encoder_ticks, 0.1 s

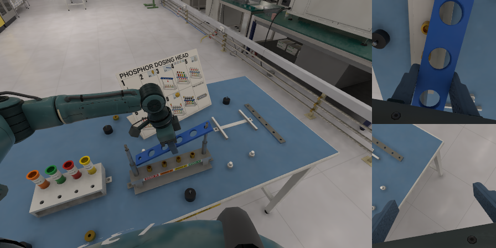R joints 40 81 -18 122 75 -92 -137, 433 -399 365, 49 -9 -87, -17 -99 0, 110. L joints 68 45 -82 103 74 -73 -6, 465 153 139, 10 -19 -98, 89 45 1, 42. Torso joints 479. Base. Head 14 45. Camera 109 20 610, 69 17 -70, 24 -97 0
2506,2967,1849,3434,2898,1003,486,110,2820,2562,1115,3223,2889,1213,1980,42,479,0,0,2048,2206,2555

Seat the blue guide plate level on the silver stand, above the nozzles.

2507,2967,1848,3435,2897,1003,486,110,2820,2563,1114,3228,2882,1215,1984,2,479,0,0,2048,2206,2555
